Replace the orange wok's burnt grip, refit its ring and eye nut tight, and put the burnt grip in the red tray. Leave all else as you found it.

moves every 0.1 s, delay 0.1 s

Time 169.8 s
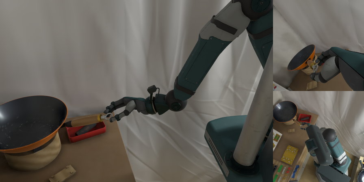C532 R478616397420537453453508588035t515522624i523572625m506572625e574520390

R498497496554481495500
R498498495553481495500
R498498494554481494500
R499499493554481494500
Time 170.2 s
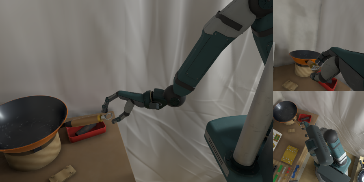C532 R478616397434572478431452554035t515522624i523572625m506572625e578518389

R499500493554481495500
R499502493550482495500
R499502495532489497500
R500502498512496499500
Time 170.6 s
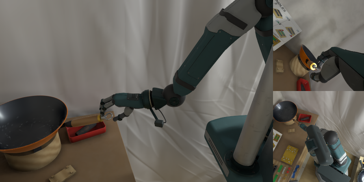C532 R478615396440577521420441488035t515522624i523572625m506572625e579517387

hold
hold
R500501499
R500501499500500500500
R500501500503499500500t500512500i500490500m500489500
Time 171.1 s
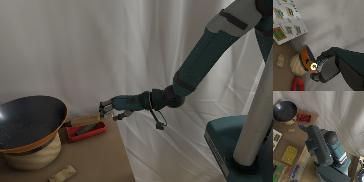C532 R478616396440575527420444479035t515522624i523572625m506572625e579517387

R500501500509497499500
R500501499510497499500i500490500m500493500
R500501499505498499500i500496500m500496500
Rt501500500i500501500m500499500
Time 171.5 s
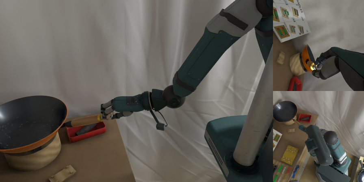C532 R477615396439573533421447471014t515533624i524562625m506562625e579517387

R500501500500500500500t501504499i500499500m500497499
R500500502489504501500t500501500i500499500m500499500
R500499504470511503500t500505498i500497499m500498499
R500499506455516505500t500508498i500496499m500497499
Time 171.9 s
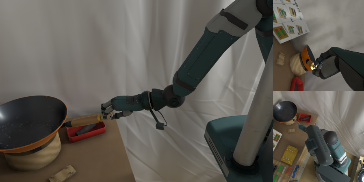C532 R477615396440576527420444480011t516534624i524561625m506560625e579517387

R501500506451517506500
R501502506451517505500t501507498
R501503506450517505500t501505498
R501503506450518505500t500503499i500501500m500498499
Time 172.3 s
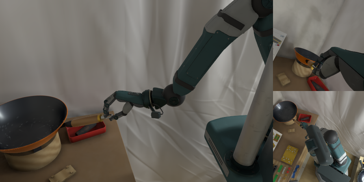C532 R478616397436576486427446542007t515536624i524557624m506559625e578518389

R502504506451517505500
R502506505451517505500t500503499
R502506503451517505500t501504499
R502506502451517505500
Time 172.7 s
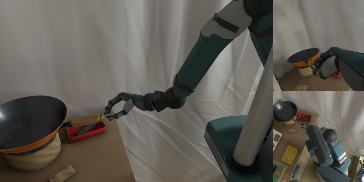C532 R478616397424548457446490584008t515535624i524558624m506559624e575519390

R502507501452517505500t501505499i500499500
R502507500452517504500
R502506498452517504500m500497499
R501506497452516505500
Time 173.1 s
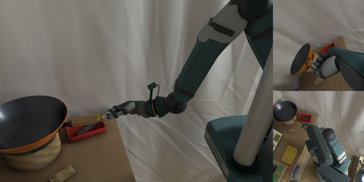C532 R478617398410510457466549581008t515536624i524558624m506559624e572521390

R501505496452517505500t501503499
R501504495453516505500
R500503494452516505500t501502499
R500502495463513503500i500501501m500498500
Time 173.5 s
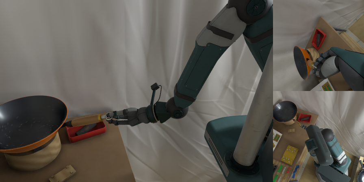C532 R478617397403481484476590537008t516536624i524558624m507559625e570522388

R500501497482506501500
hold
R500501499499500500500
Rt500502500
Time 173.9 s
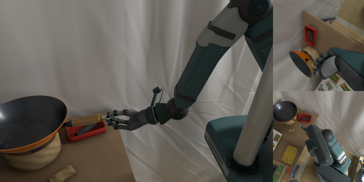C532 R478617397403477498477596515008t516536623i524559625m507559625e571522387

hold
Rt500501500
Rm500499500
Rt500500499m500501500
Rt500498500i500502500m500502500
Rt500496500i500505500m500505500
Rt500489500i500511500m500511500
Rt500488500i500511500m500511500
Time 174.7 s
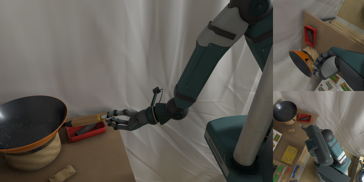C532 R478617397403477498477596515013t516533624i524561625m507561625e571522387

Rt500492500
hold
hold
hold
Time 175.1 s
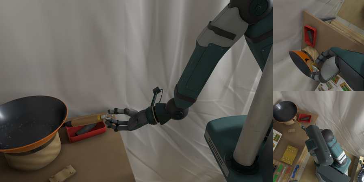C532 R478617397403477498477596515034t515523624i524571625m507572625e571522387

R500501502511496499500t500499501
R501500505531489497500
R501499507546485496500
R501498506550483495500
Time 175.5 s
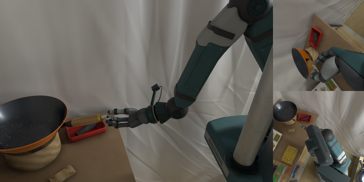C532 R478617397403482482476588540035t515521625i524572625m507572625e571522388

R500497505550483495500
R499496503551482495500
R498495502552482495500
R498495501551482495500
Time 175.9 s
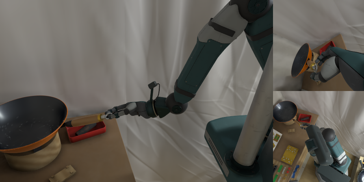C532 R478617398412515455464542584035t515521625i524572625m507572625e572521390

R499496500551482495500
R499496499552482494500
R498496497553482494500
R498497496552482495500
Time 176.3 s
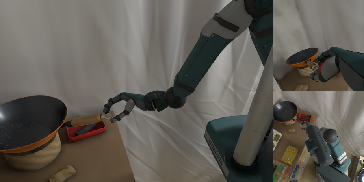C532 R478616398427555461442480579035t515521625i524572625m507572625e576519390

R498498495552482495500
R498498494553481494500
R499499493553481494500
R499501493553481494500
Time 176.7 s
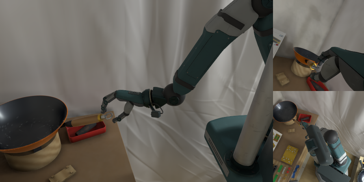C532 R478615398438579497424441527035t515521625i524572625m507572625e579518389

R499502494541485496500
R499502496520493498500
hold
R500501499500500500500
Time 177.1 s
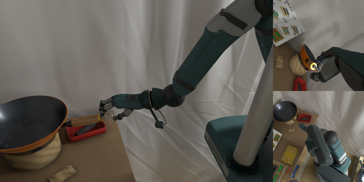C532 R478616397440577524420442485035t515521625i524572625m507572625e579517387

hold
Rt500513500i500489500m500488500
hold
R500501500499500500500t500503499i500499500m500499500
Rt500507498i500497499m499498499
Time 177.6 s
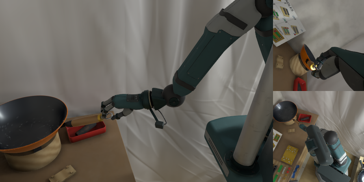C532 R478615397440577524420442486016t515532625i524563625m507562625e579517387

Rt500502500i500498500
Rt500507499i500495499m500494499
R501500502488504501500t500508498i499495499m500494499
R501500505468512504500t501508497i499496499
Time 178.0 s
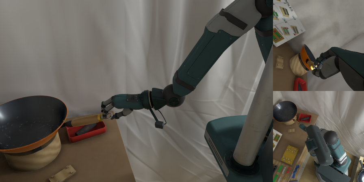C532 R478616397440577522420441488010t515535624i524560625m506560624e579517387

R500500507453517505500t501507497i499497499m500497499
R500501507448518506500t500505498i500499500
R501502506448518506500
R502504506447519505500t500507498
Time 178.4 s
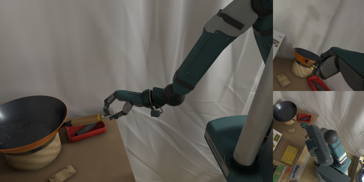C532 R478615398435574484428447546007t515536623i523557624m506558624e578518389

R502505506447518505500i500499500
R502506504448518506500
R502506503448518506500t501506499
R503507502448518505500
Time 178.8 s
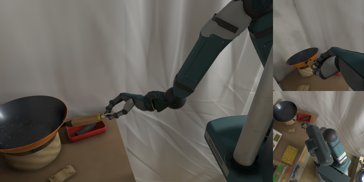C532 R478616398422544456449496586007t515536623i523557624m506559624e575520390

R502507500448518505500t501505499i500501500m500498500
R502507498449517505500t501504499m500498500
R501507496449517505500t500502499m500499500
R501506496449517505500t500501499i500501500
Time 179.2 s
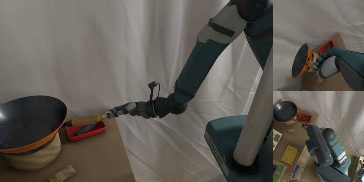C532 R478617398408503460469558575007t516536624i523558624m507559625e572521390

R500505495449517505500t500501500
R500503494449517505500
R500502495461513504500t501504499i500499500
R500502497481507502500
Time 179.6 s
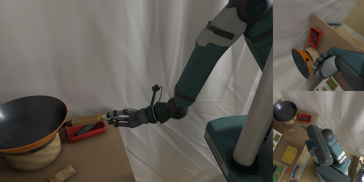C532 R478617398403478493477594524009t515535624i523559624m507559625e570522388

hold
R500501499499500500500t500503499
R500500499500500500500
R499501500
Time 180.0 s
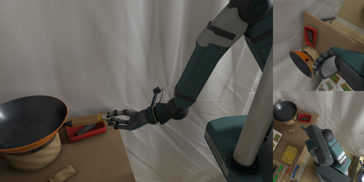C532 R478617397403476499476596515008t516536624i523558624m507559625e570522387

hold
R500501500
hold
Rt500501500
Rt500501500m500499500
Rt500498500i500502500m500502500
Rt500496500i500504500m500504500
Rt500491500i500509500m500509500
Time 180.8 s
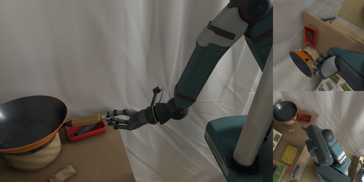C532 R478617397403476498476596515010t515535624i523559624m507560625e571522387

Rt500488500i500511500m500511500
Ri500509501
hold
hold
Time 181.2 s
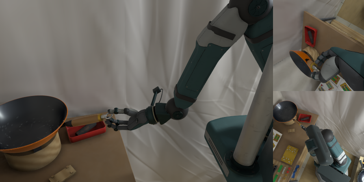C532 R478617397403476498476596515033t515523624i523570625m507571625e571522387

Ri501501500
R500501501508497499500t500499501
R501501504527491497500
R501501506543485496500
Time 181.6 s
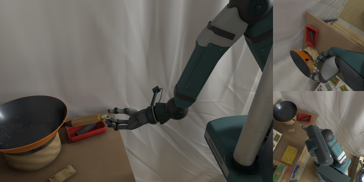C532 R478617397403478493477594524035t515521624i524572625m507572625e570522387

R501499506550483495500
R500497505551483495500
R500496503551482495500
R499496502551482494500
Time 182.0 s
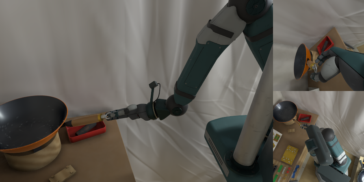C532 R478617398408503461470559575036t515521625i524572625m507572625e571522390

R498495501551482494500
R498495500552482495500
R498496499552482495500
R498496498552482495500
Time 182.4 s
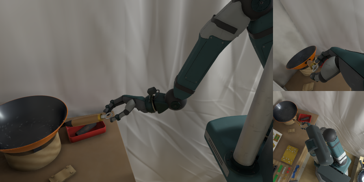C532 R478616398422544456449497586036t515521625i524572625m507572625e574520391

R499497496552482494500
R499497495553482494500
R498498494553482494500
R498500493553482494500
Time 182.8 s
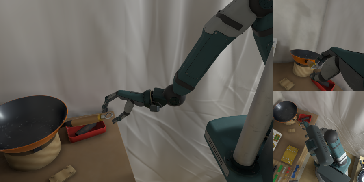C532 R478616398435575484428448546036t515521625i524572625m507572625e578518390

R499501493553481494500
R499501494545484495500
R499501496524491498500
hold
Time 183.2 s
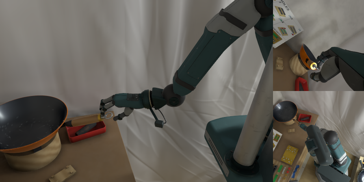C532 R478616397440577523420441487036t515521625i524572625m507572625e579517388

R501502499501500500500
R501501499500500500500
hold
hold
R500500500502499499500t500505499i500497500m500497500
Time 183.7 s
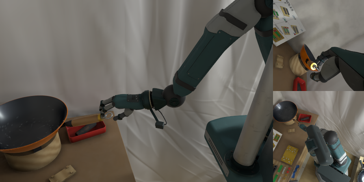C532 R478616397440576524420442485036t515521625i524572625m507572625e579517387

R500500499505498499500t500513499i500488500m500489500
R500500499t500512500
Rt500502500i499499500m499500500
Rt500505499i499498499m499498499
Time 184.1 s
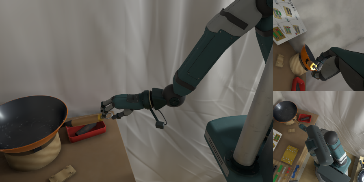C532 R478615397440576526420443482017t515531624i524563625m507563625e579517387

R500500500496501500500t500499500i500499500m500499500
R500500503478508502500t500504499i500495500m500496500
R500500506458515505500t501507498i500495499m500496499
R500501507448518506500t501509498i499495499m500496499
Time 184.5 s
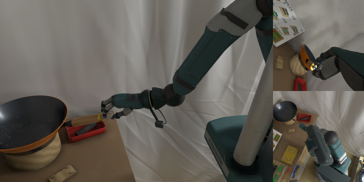C532 R478615397440578519420441493014t515532624i524561625m506562625e580517387

R501502507447519506500t501508498m500497499
R501503507447519506500m500497499
R502504506447519506500i500498499m500496499
R502505505447519506500
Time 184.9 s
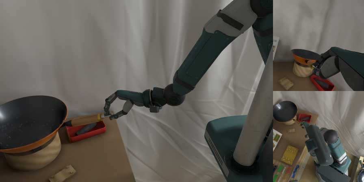C532 R478615398433571476432455557007t515536623i523556624m506560624e578518390

R502506504447519506500m500497499
R502507503447519506500i500500501
R502507501447518505500t501505499
R502507499448518505500t501504499m500498499
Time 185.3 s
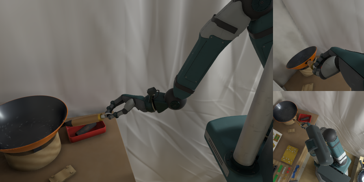C532 R478616398418535454454510588006t515536623i523556624m506559624e574520391

R501507498448518505500t500502500i500501500m500499500
R501507497448518505500t500501500
R501506495448518506500t500501500
R500504494448518506500t500501500i500501500m499500500
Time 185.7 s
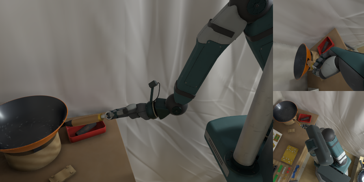C532 R478617398406495466473570566008t515535624i523556625m507559625e571522389

R499503494452516505500t501500500i500501500
R500502496470510503500
R500501498i500501501m500501501
Rt500502499m501499500
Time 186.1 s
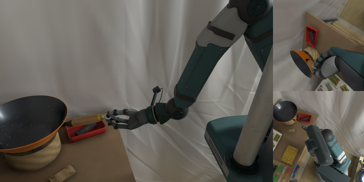C532 R478617398403476498476596517010t516534624i523557625m506560625e570522387

R500501500500500500500t500503499i500499500
R500501500t499502500
Rt500501500
Rt500501500i500501500m499500500
Rt500499499i500502500m500501500
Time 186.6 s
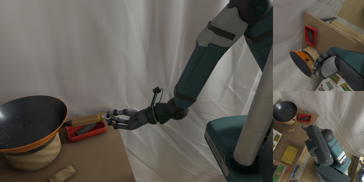C532 R478617397403476498476596515009t515534624i523557625m507560625e571522387

Rt500497500i500505501m500504500
Rt500494500i500506501m500506500
Rt500488500i500513500m500511500
Rt500490500
Rm500505500
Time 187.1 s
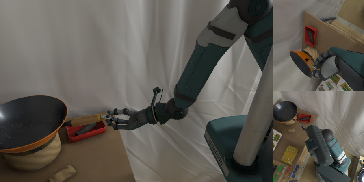C532 R478617397403476498476596515023t515528624i523565626m506567625e571522387

hold
hold
R500501500503499499500
R500500503519493497500
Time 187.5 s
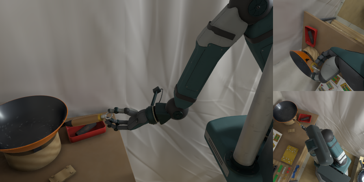C532 R478617397403476498476596515035t515522624i523572625m507572625e570522387

R500499505537487496500
R500499506545484495500
R500498505547484495500
R499497504547483495500
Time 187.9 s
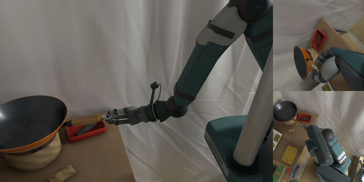C532 R478617398404488475476582552035t515522624i523572625m507572625e571522389

R499496502548483495500
R499496502548483495500
R499496501548483495500
R498496500548483495500
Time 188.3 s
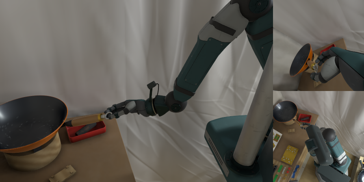C532 R478616398414521454462533586035t515522624i523572625m507572625e573520390

R498496499548483495500
R498497497548483495500
R499497496549483495500
R499497495549483495500
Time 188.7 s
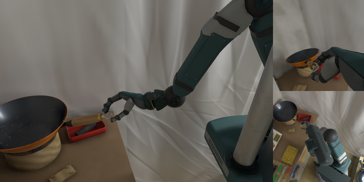C532 R478616398428558463441476577035t515522624i523572625m507572625e576519390

R499498495549483495500
R498499494549483494500
R498500493549482494500
R499501493549482495500
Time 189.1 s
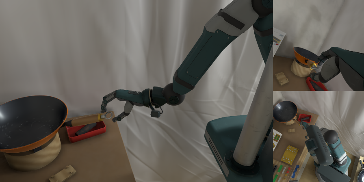C532 R478615398439579497424441527035t515522624i523572625m507572625e579517389

R500503494546484495500
R500503496529490497500
R500502498511496499500
hold
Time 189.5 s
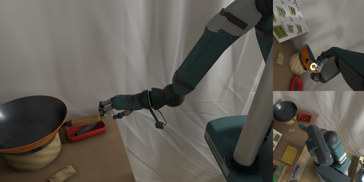C532 R477615397440574532420446474035t515522624i523572625m507572625e579517387

hold
hold
hold
R500501500495502500500t500512500i501489500m500488500
R500501500491503501500
